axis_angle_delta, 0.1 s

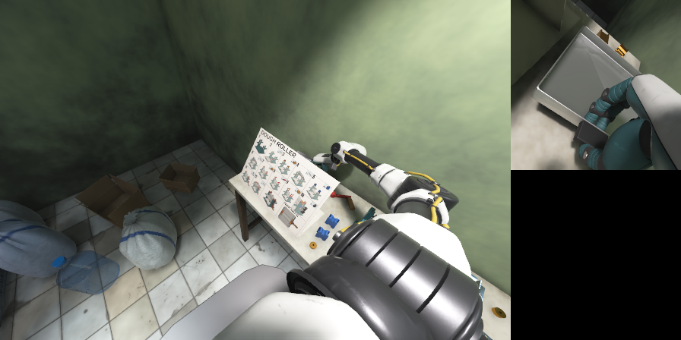R 368 -633 68, 1 1 -100, 99 13 1, 22, tips 15 29 124, 24 65 125, 6 65 125, -10 42 56, -22 42 51. Base. Head -34 47. Camera 57 -52 720, 56 -38 -73, -56 -83 0

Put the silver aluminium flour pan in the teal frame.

position: 0.3 0.2 0.5; rotation: 0.27 -0.96 0.04 0.5; gripper: 0.7; thumb: 0.3 2.9 -1.2; index: -0.2 -1.6 -0.6; middle: -0.1 -1.5 -0.7; ring: 0.0 0.0 0.0; little: 0.1 -0.1 0.0
base: 0.0 0.0 0.0
head: 0.1 -0.1
